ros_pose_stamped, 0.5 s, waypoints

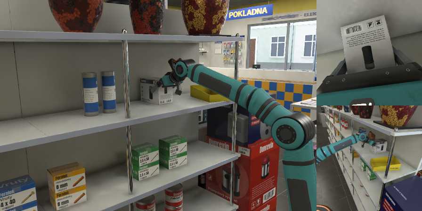R 666 -544 1309, 59 -60 -54, 71 70 0, 110. Camera 517 920 1510, 11 -97 -19, -99 -11 -2
pose: {position: {x: 0.6663, y: -0.5436, z: 1.3094}, orientation: {x: 0.339, y: 0.808, z: -0.186, w: 0.444}}
gripper: {position: 0.1100}

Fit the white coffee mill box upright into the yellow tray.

pose: {position: {x: 0.6712, y: -0.5493, z: 1.3083}, orientation: {x: 0.339, y: 0.808, z: -0.187, w: 0.445}}
